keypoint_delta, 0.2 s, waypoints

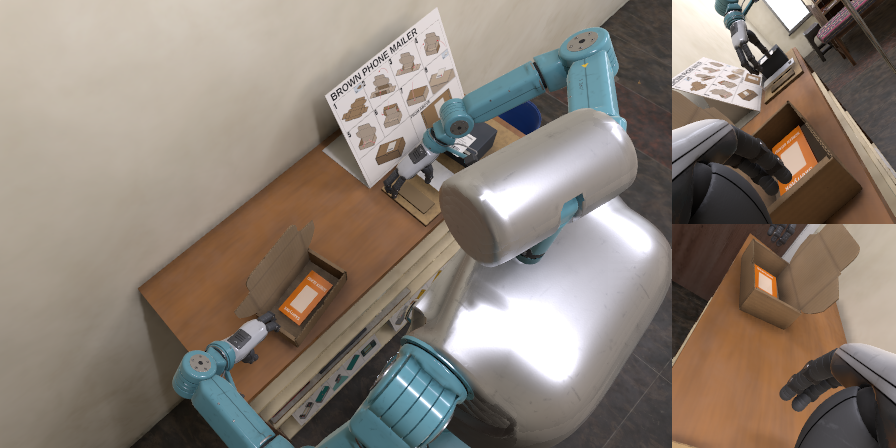R 121 1112 697, 0 100 1, -93 0 -38, 81, tips 15 -1 125, 21 95 126, 4 95 125. L -231 1138 313, 12 98 16, -56 20 -81, 63, tips 15 -8 124, 21 -85 126, 4 -85 125. Base. Camera 1223, -5 88 47, 100 6 0

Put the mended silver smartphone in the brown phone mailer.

R529498529495500513509500485t500500500i500500500m500500500 L500500500498501496503499504t500500501i500500500m501500501 B500500500
